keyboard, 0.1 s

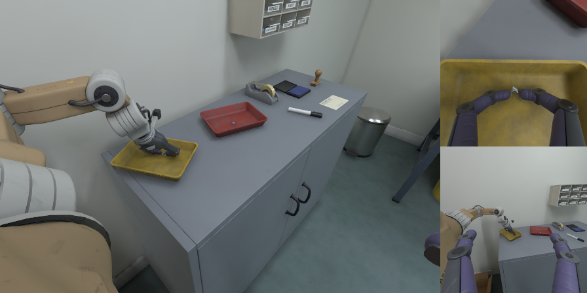R 174 113 91, -59 7 80, 81 8 59, 126, tips 0 -74 146, 0 74 147. L -179 461 538, 11 87 49, 98 0 -21, 14, tips 0 17 129, 0 -13 130. Camera 466, 0 63 78, 100 0 0

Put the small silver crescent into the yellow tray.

L> z14 thumb 0 3 0 index 0 -3 1
